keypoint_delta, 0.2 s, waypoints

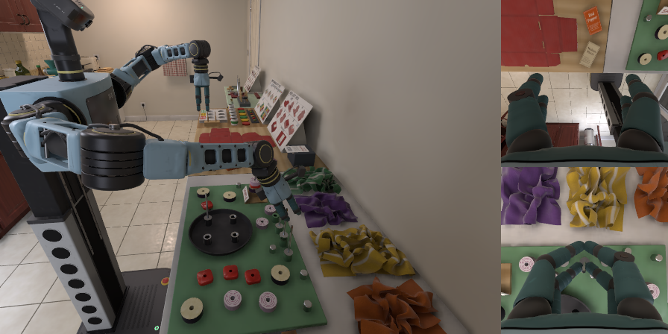R 128 445 544, 50 87 7, 13 0 -99, 0, tips 19 -7 130, 19 6 130, -19 8 131, -19 -10 131. L -203 274 1073, 0 100 0, 14 0 -99, 112, tips 19 66 131, 19 -66 131, -19 -66 131, -19 66 131. Base. Camera 1444, 1 48 88, 100 -2 0

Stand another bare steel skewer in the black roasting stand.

R497477500499501500500501500t500501499i500497499m500494498r500505498 L500500500 B500500500
